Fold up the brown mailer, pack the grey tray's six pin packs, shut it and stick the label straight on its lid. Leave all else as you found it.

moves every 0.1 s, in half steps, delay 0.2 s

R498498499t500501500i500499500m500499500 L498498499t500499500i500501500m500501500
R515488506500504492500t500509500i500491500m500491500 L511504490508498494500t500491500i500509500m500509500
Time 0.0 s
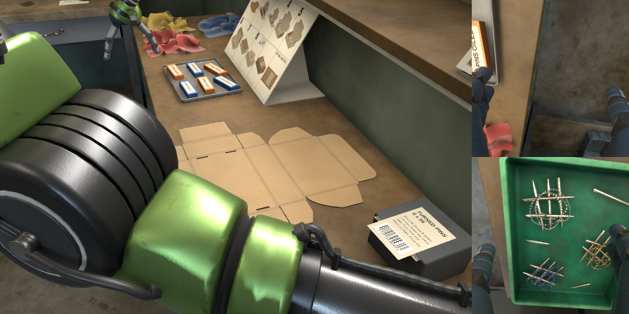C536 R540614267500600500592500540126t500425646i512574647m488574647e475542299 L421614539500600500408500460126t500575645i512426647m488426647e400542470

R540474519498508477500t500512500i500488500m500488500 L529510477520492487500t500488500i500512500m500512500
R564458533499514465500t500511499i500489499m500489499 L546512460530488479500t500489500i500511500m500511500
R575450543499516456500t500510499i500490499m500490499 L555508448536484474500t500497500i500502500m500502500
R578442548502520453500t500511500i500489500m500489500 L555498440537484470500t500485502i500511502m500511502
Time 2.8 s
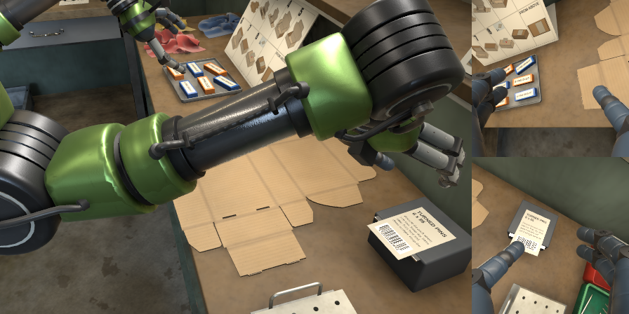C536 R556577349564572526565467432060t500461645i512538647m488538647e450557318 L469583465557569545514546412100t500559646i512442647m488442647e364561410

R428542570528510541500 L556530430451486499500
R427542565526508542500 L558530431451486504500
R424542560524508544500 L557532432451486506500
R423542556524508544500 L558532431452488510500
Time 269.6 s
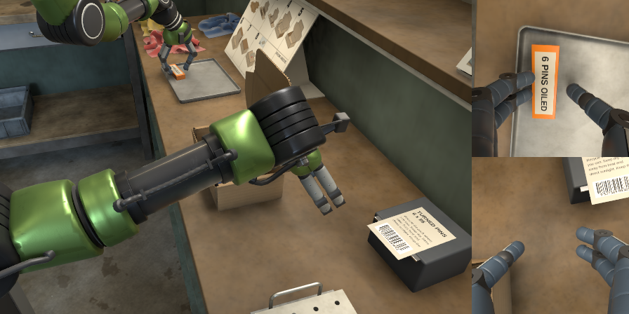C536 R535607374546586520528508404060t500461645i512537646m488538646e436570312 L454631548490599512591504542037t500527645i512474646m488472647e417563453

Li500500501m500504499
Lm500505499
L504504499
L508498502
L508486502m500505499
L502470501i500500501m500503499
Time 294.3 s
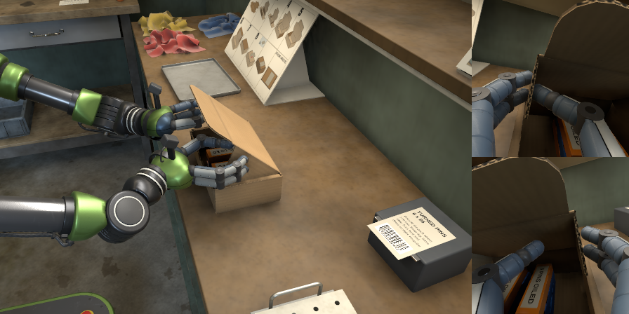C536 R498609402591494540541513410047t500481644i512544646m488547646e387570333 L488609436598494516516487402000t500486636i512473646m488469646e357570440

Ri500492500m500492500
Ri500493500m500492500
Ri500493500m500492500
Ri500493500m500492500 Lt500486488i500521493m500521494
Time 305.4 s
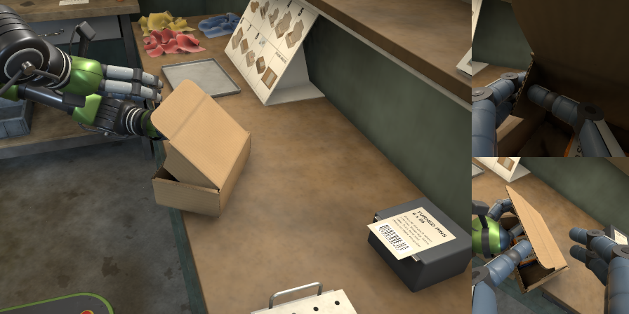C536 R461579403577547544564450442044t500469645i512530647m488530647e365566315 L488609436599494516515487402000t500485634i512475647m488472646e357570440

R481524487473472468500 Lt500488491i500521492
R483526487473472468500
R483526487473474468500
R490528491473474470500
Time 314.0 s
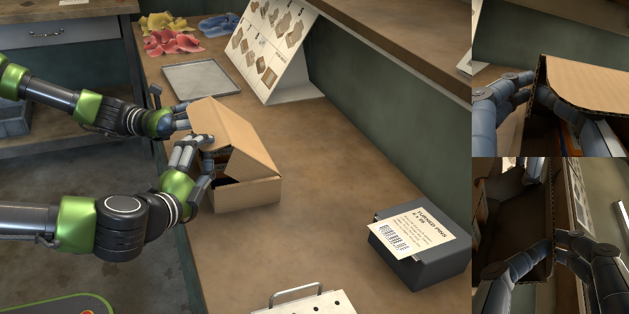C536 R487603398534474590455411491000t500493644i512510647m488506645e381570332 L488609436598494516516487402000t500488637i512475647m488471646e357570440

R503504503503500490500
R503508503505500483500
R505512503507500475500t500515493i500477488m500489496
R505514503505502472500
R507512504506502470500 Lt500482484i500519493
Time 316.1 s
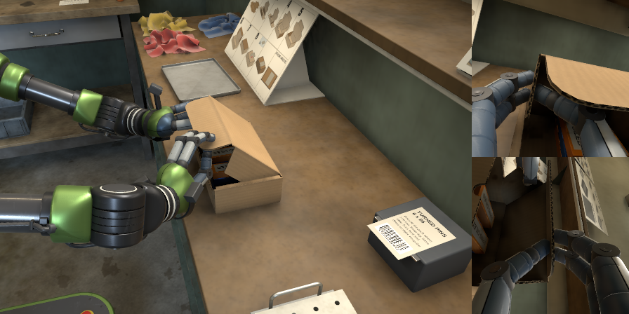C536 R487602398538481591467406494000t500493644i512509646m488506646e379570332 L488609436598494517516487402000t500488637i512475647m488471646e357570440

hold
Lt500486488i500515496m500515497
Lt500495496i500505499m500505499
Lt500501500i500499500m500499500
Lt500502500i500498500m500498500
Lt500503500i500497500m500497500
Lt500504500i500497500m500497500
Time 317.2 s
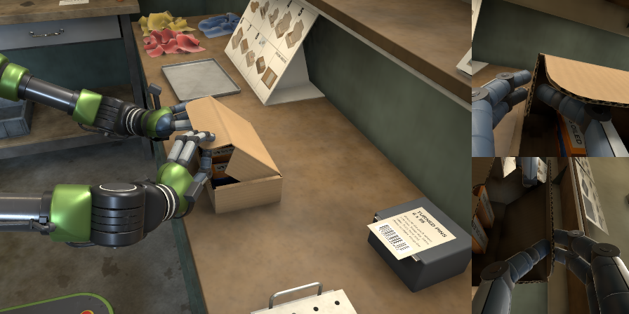C536 R487602398538481591467406494000t500493644i512509646m488506646e379570332 L488609436599494516515487402014t500498639i512468647m488464647e357570440

Lt500509501i500504500m500504500
Lt500504501i500506500m500506500
Lt500502500i500506500m500507500
Lt500502500i500504500m500507500
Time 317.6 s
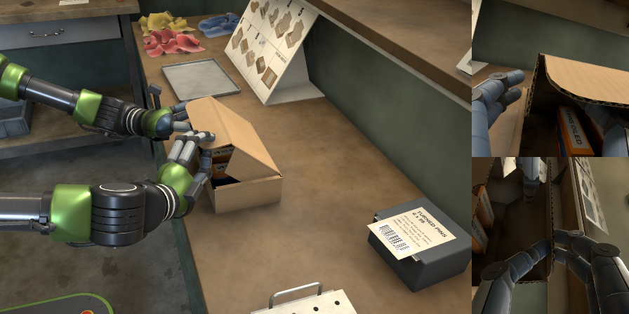C536 R487602398538481591467406494000t500493644i512509646m488506646e379570332 L488609436599494516515487402051t500529645i512463647m488459646e357570440

Lm500506500
hold
hold
L460500502
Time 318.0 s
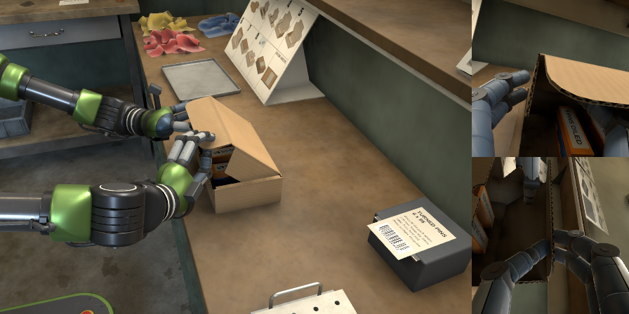C536 R487602398538481591467406494000t500493644i512509646m488506646e379570332 L488609436599494516515487402047t500532646i512469647m488467647e357570440

L426502507499500502500
L405504522500504508500
L413502541500510516500
L436500562501516527500
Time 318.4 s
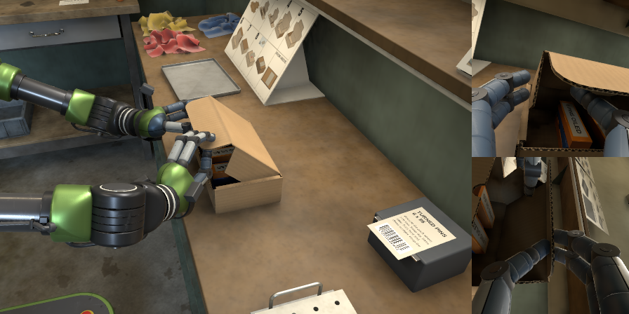C536 R487602398538481591467406494000t500493644i512509646m488506646e379570332 L482610436599495516515487402046t500532646i512469647m488468647e353570440

L461500577503520536500
L481498578499520541500
L496498569496520547500
L506494553488520546500
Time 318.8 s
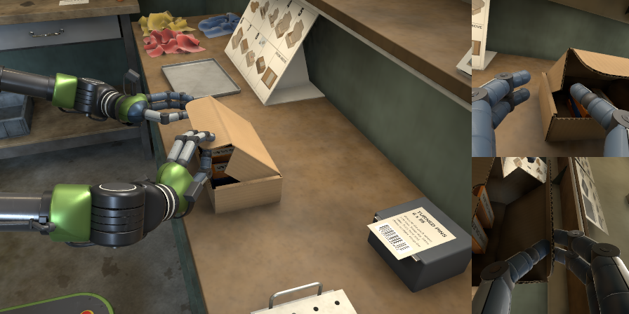C536 R487602398538481591467406494000t500493644i512509646m488505646e379570332 L472610445599508507508489401046t500532646i512469647m488469647e342568436

L517490538484520545500
L525484523478518542500
L529482514477518541500
L530480510475518541500
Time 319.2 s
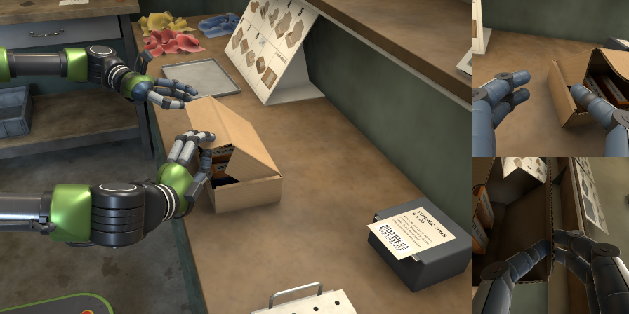C536 R487602398538481591467406494000t500493644i512509646m488506646e379570332 L474610453595532494500483401046t500532646i512469647m488469647e347569434

L533480509475518541500
L533480509475518541500
L533480509475518541500
L533480509475518541500
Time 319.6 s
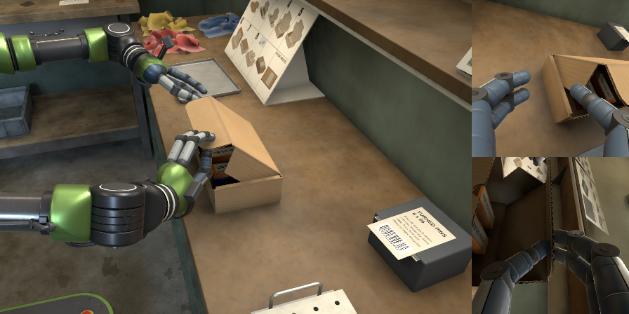C536 R487602398538481591467406494000t500493644i512509646m488506646e379570332 L479607455584550480495470405046t500532646i512469647m488469647e357570439

L533482509475518541500
L533480509475518541500
L533480509475518541500
L533480507473518538500
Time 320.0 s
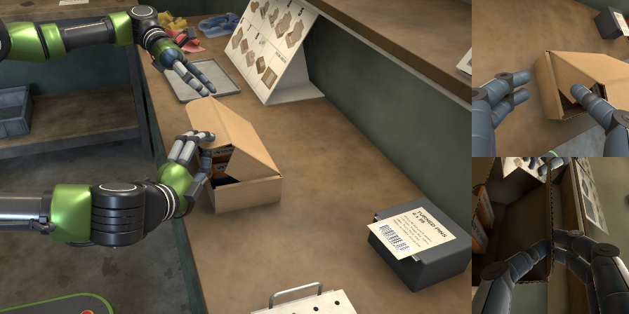C536 R487602398538481591467406494000t500493644i512509646m488506646e379570332 L484605456569563464495455411046t500532646i512469647m488469647e370569447

L533482507476518537500
L524486504482514528500
L512490503
hold
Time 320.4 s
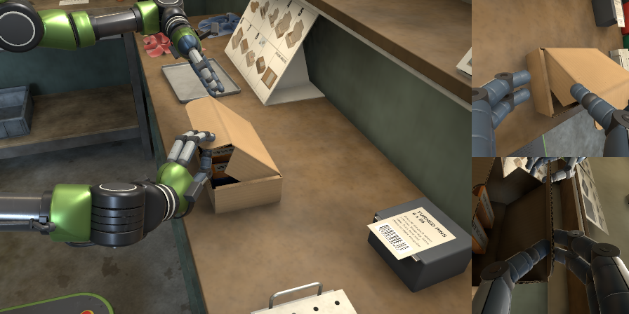C536 R487602398538481591467406494000t500493644i512509646m488506646e379570332 L489602457550570449497442418046t500532646i512469647m488469647e385565455

hold
hold
hold
L511500482492502508500t500504500i500496500m500496500
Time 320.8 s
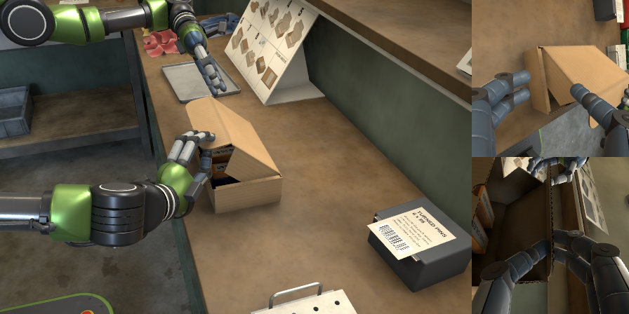C536 R487602398538481591467406494000t500493644i512509646m488506646e378570332 L490602457545571446498440420046t500532646i512469647m488469647e390563458

L522500463483504518500t500512500i500488500m500488500
L531502446476504527500m500489500
L535504439473504530500
L529512437476504529500
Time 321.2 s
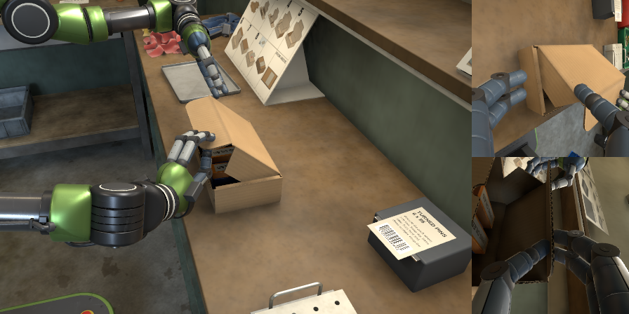C536 R487602398538481591467406494000t500493644i512509646m488506646e379570332 L492602453541570442500436423060t500539646i512462647m488462647e392562459

L523522438479504523500
L510534449486504515500
L500542463
L495542478497500503500
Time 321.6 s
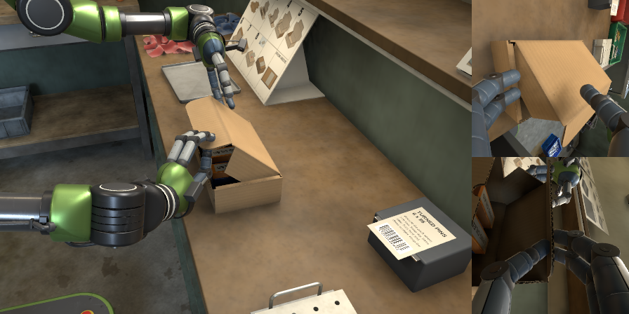C536 R487602398538481591467406494000t500493644i512509646m488506646e378570332 L496604444529567432509427432069t500544646i512458647m488457647e401558460

L493538488
L495526497
hold
hold
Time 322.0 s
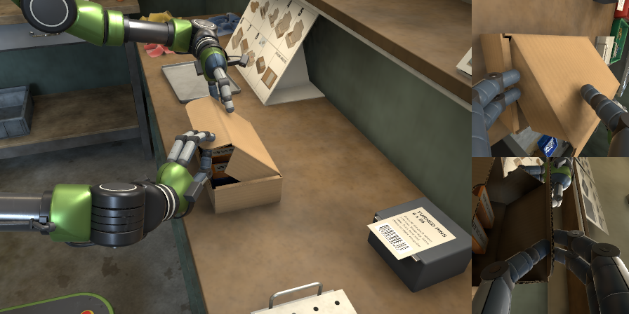C536 R487602398538481591467406494000t500493644i512509646m488506646e378570332 L496610440527566430510426434068t500544646i512457647m488459646e404556459

Lm500494501
L495506495i500497500m500493501
Li500496500m500491501
Li500495500m500490501
Rt500511495i500482491m500491496 Lm500489501
Rt500504499i500493498m500497499 L497510497497500503500i500495500m500489501
Rt500499500i500501500m500501500 L499512498497500505500i500495500m500488501
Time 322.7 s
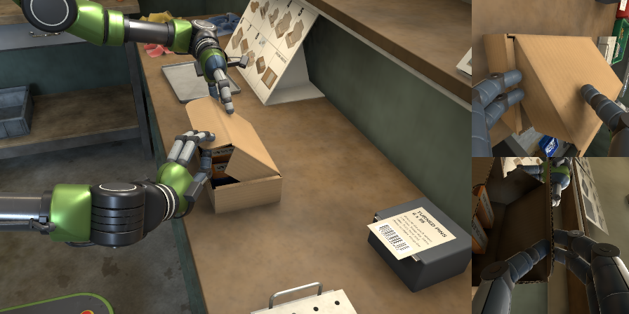C536 R487602398538481591467406494000t500493644i512509646m488506646e379570332 L496611440527567431510426433066t500544646i512459647m488462646e404556459

Rt500498500i500502500m500502500 L499516498496500507500m500487501
Rt500497500i500503500m500503500 L499518498495500509500i500494500m500486501
Rt500496500i500503500m500504500 Li500493500m500484501
Rt500488500i500511499m500515499 Lm500483501
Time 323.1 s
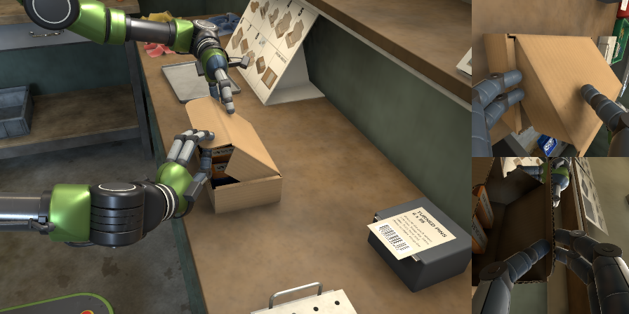C536 R486602398538481591467406494002t500491645i512512647m488508647e379570332 L496611440525567430512426434066t500544646i512460646m488462646e406555460

Rt500481500i500521498m500522499 Li500490501m500481501
Rt500483501i500521498m500518500 Li500489501m500479501
Ri500517498 Li500488501m500478500
Rt500496500i500503500 Li500487501m500477500
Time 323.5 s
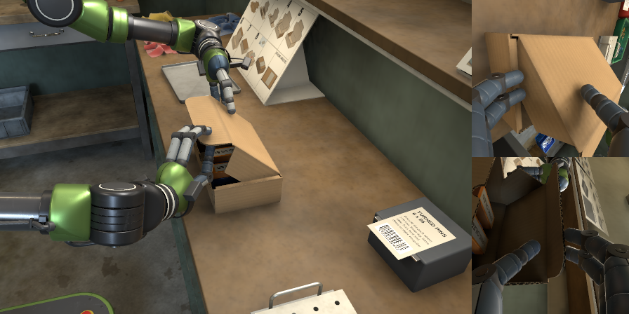C536 R486602398538481591467406494033t500476645i512527646m488524646e379570332 L496611441524567430514426434064t500544646i512461646m488464646e408554461

Ri500495501m500501500 Li500487501m500476500
Li500486501m500475499
Ri500495501 Li500485501m500474499
Lm500473499
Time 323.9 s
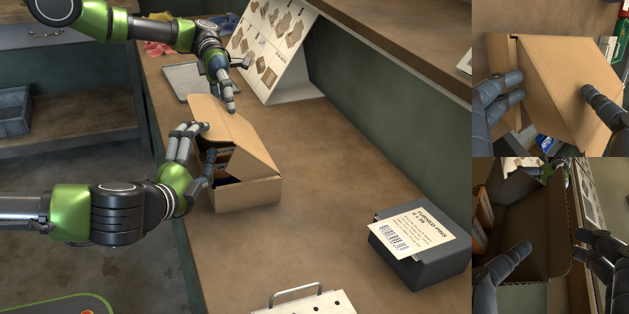C536 R486602398538481591467406495045t500469645i512534646m488530646e379570332 L496611441524567430514426434065t500544646i512461646m488463647e407554461

Li500484500m500472498
Lm500471498
R502500501 Li500484500
R504502501 Li500484500m500470497
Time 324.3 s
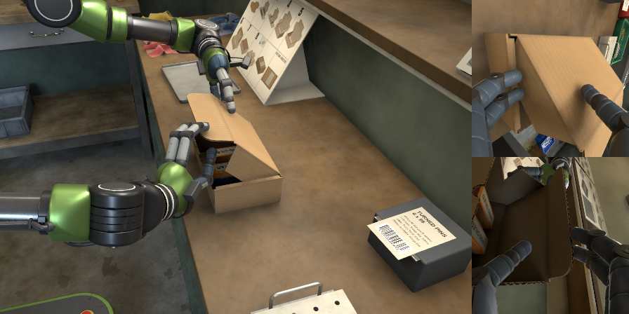C536 R486602398538481591467406494044t500469645i512531647m488530646e379570332 L496611441524567430514426434067t500544646i512459647m488461647e407554461

hold
Li500484500m500469497
Li500483500
L495520497m500468496
hold
Lm500467496
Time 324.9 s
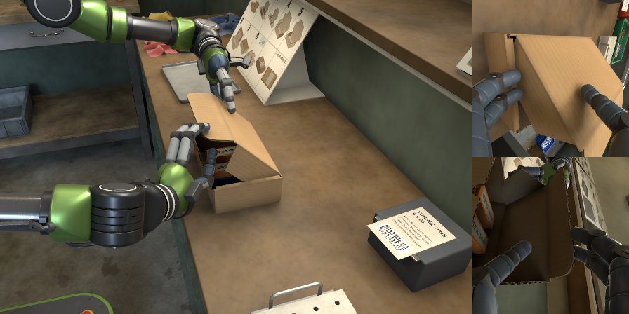C536 R487602398538481591467406494044t500469645i512531647m488530646e379570332 L497611440524567430514426434068t500544646i512458647m488460647e407554461

R495502486t500508500m500492500 Li500483499m500467495
R482508460501500502500t500512500m500489500 Lm500466495
R474510450505504512500t500512500m500492500
R471506461512508524500t500505500i500499500m500499500 Lm500466495
R475498485516514533500t500501499i500495499m500498499 L495522497500500500500i500483499m500466495
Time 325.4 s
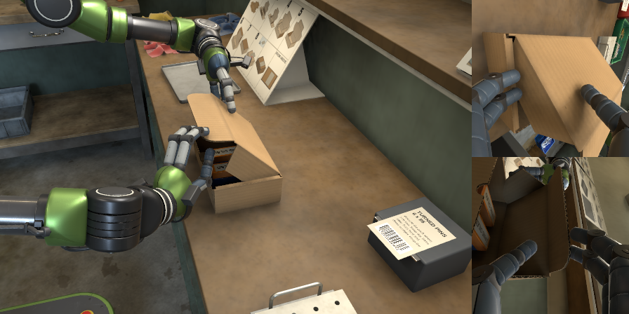C536 R485603395538481591467406494033t500478645i512530647m488524647e378570332 L497611440524567430514426434068t500544646i512457647m488459647e407554461

R480494505518516540500t500506497i500489498m500493498 L495522497504500501500m500465495
R481490516520516543500m500492498 L495524495507500504500
R485490519520516543500t500502502i500496501m500497501 L495524495509500505500m500465494
R484488521520518543500t500500502i500491501m500498501 L495524495511500505500
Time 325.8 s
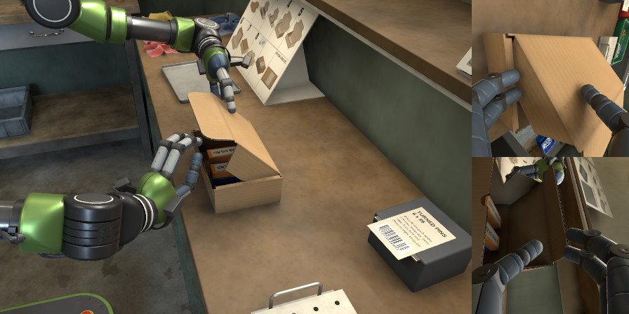C536 R481602392547482586484402488020t500484644i512523646m488519646e372569332 L497611440524568431514427433069t500544646i512457646m488459647e407554460

R484490521520518543500t500500502m500498501 L496526493515500504500m500464494
R484488521520518543500i500495500m500496500 L496526493517500505500
R484490521520516543500t500503499i500498499m500498499 L496526493517500505500i500484500
R486488521520516543500t500511496i500493498m500493498 L495526495517500505500t500499500
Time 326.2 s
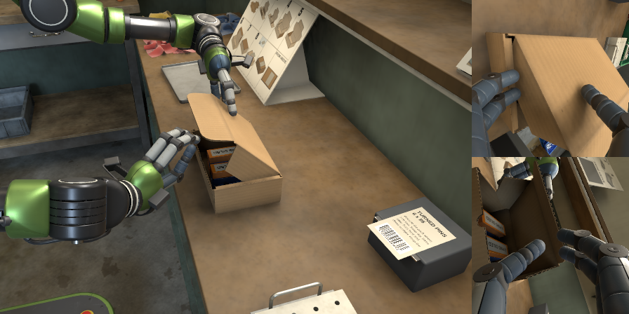C536 R479601394559485579505403478013t500485645i512515646m488516646e367568329 L497611439523573436516432428070t500545646i512456646m488458646e405556459

R486490521520516543500t500502499i500499500m500499500 L495526495515500504500
R486488521522516543500t500504498i500496499m500496499 L497526497511500505500i500485500m500465494
R486488521520516543500t500494502i500502501m500501501
R486488521520516543500t500495502m500501501 Lt500499500i500486500
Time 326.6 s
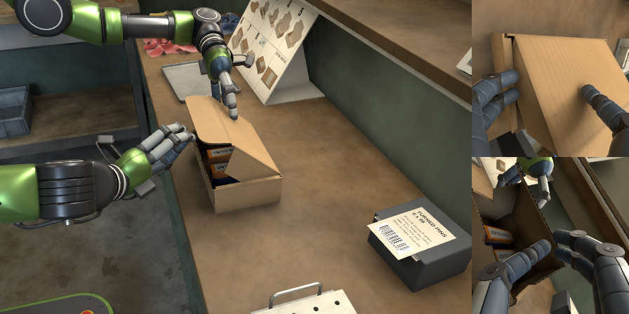C536 R477599397569492572525409466003t500491643i512511646m488512645e364567326 L497611438521579443518440422071t500545645i512456647m488457646e404557456

R486488521520518543500 L493524502
R486488521519518544500 Lm500466495
R488488524519516544500 Li500487500
R489488524522516543500 Lt500498500
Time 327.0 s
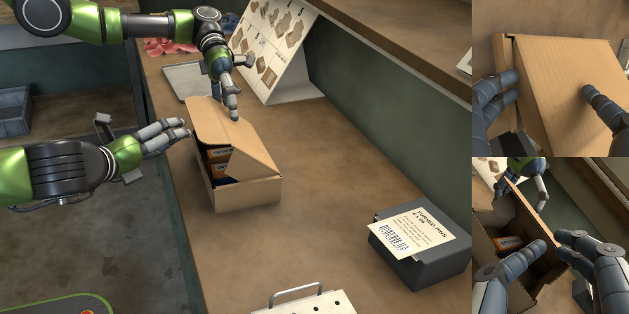C536 R475597400576501565541421454009t500487645i512512646m488512646e362566323 L497611438520581445519441421071t500545645i512456647m488456646e404557456

R491488525520516543500
R493488525520518543500 Li500488500m500467495
R497488528520516543500
R499488529520516543500
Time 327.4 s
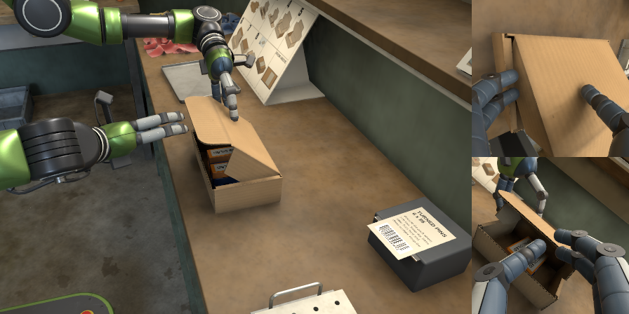C536 R473595403580513558553438441009t500486645i512513646m488513646e362566321 L497611438520581445519441421071t500545645i512456647m488456646e404557456

R501488529520516543500 Li500489500
R501486529520516543500 Lm500468496
R502486530520518543500
R502488530520518543500
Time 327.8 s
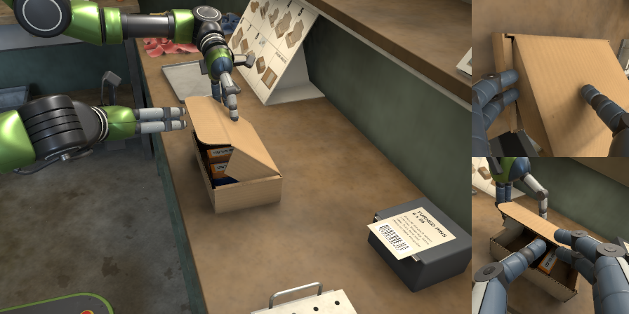C536 R473594407581526553559458431009t500486645i512513646m488513646e365566320 L497611438520581445519441421071t500545645i512456647m488456646e404557456

R502488530520518543500 Li500490500
R502488530522516543500
R502486530522516543500 Lt500497501m500469496
R502486530522516543500
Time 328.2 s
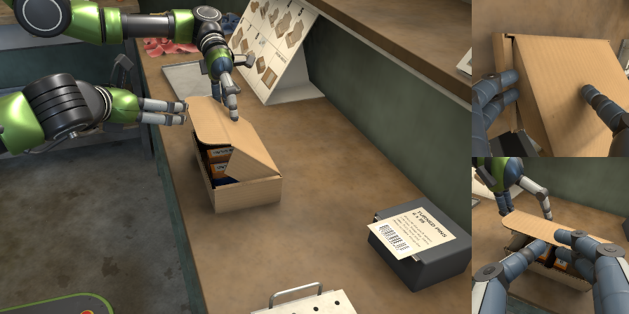C536 R473592411578539548558480421009t500486645i512513646m488513646e369567321 L497612438520581445519441421071t500545645i512456647m488457646e404557456

R502488530519516544500 Li500491500
R502488530519516544500
R502488530520516543500 Lm500469497
R502490523517514536500 Lt500497500
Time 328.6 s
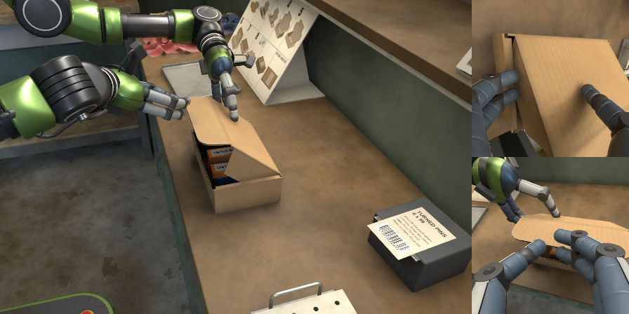C536 R473590415572552547553503415009t500486645i512513646m488513646e373568323 L497612438520581445519441421071t500544646i512456647m488457646e404557456

R502492517 Li500491500m500470497
Lt500497499i500491500
R501498504501502504500
Li500492500
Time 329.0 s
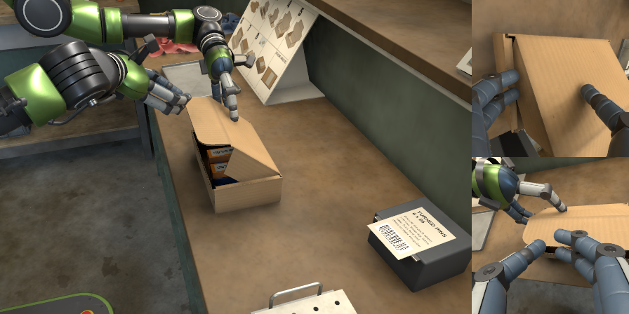C536 R473589418565560547545520413009t500486645i512513646m488513646e377569326 L497612438520581445519441421070t500544646i512456647m488457646e404557456

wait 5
R501502502
hold
Li500493500
hold
hold
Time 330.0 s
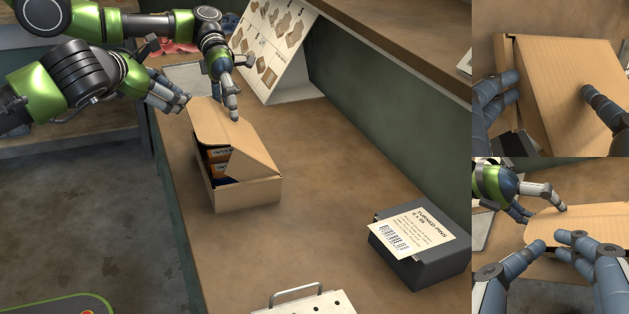C536 R473589419564561547544520413009t500486645i512513646m488513646e377569326 L497612438520581445519442421070t500544645i512456647m488457646e404557456

R505514503 Lt500498501
R509528506
R511542505501500498500
R509548505501500496500 Lt500497500
R507550504 Li500493500
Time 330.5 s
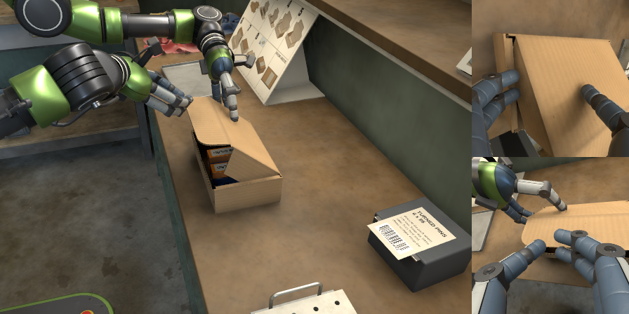C536 R474591419564561547544520413009t500486645i512513646m488513646e377569326 L497612438520581445519441421070t500544646i512457647m488457646e404557456

R507550504501500496500
R511552505501500496500m500502501
R511554505502500494500 Li500494500
R513554506502500492500m500503502
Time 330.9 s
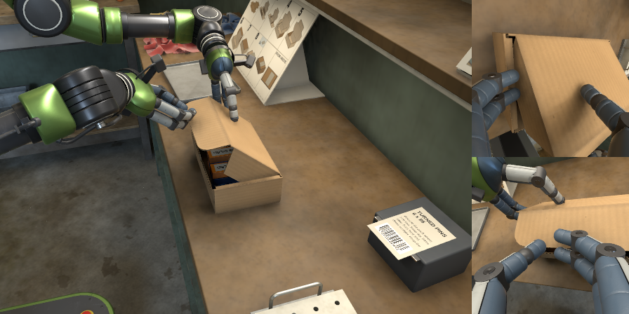C536 R475599419565559547545520413009t500486645i512513646m488511645e377569326 L497612438520581445519442421070t500544646i512456647m488457646e404557456

R511554505502500492500
R514552508499502496500m500504502 Lm500468496
R516548509498502501500m500504502 Lt500501499
R516532509494502513500
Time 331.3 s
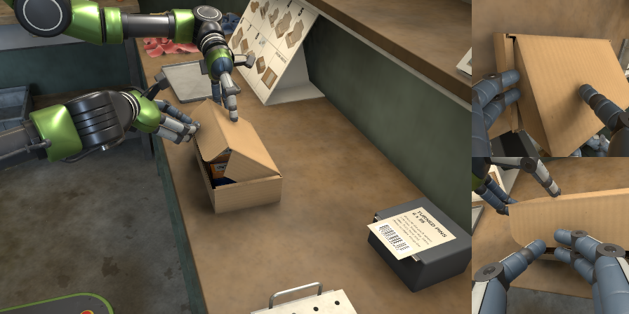C536 R477607420568556548545519413009t500486645i512513646m488511646e378569327 L497612438520581445519442421067t500542646i512457647m488458646e404557456

R512518507492502521500m500504502 Lt500502500
R507506504492502521500m500503501
R505504503i500503502m500501500
Ri500504503m500499499
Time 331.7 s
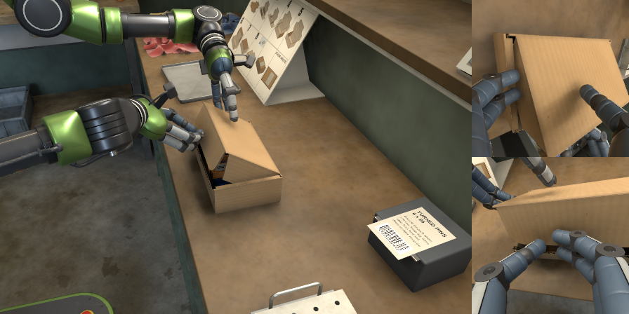C536 R478611420565561545543520412009t500486645i512510645m488515648e381570329 L497612438520581445519442421069t500543645i512457647m488458646e404557456

Ri500505503m500498499
Ri500506503
hold
Ri500507503 L494522500500500500500m500467496
